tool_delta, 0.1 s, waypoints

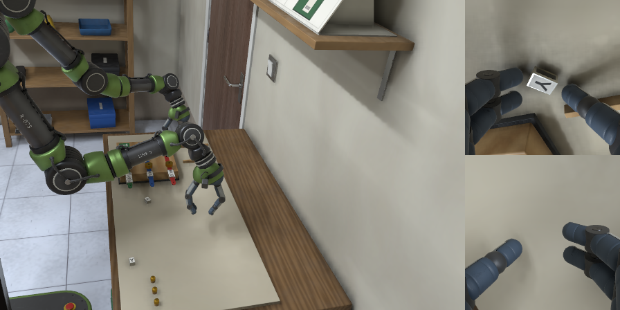R -9 830 1075, -7 98 -19, -100 -7 2, 35, tips 0 -27 146, 12 26 147, -12 25 147. L -156 925 1662, -11 97 -20, 98 8 -19, 34, tips 0 26 145, 12 -25 147, -12 -25 147. Base. Camera 957, 5 51 86, 100 -10 0

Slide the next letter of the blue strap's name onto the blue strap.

R500499500500501500499t500500500i500500500m500500500 L501500502500500500498t500497500i500503500m500503500 B500500500
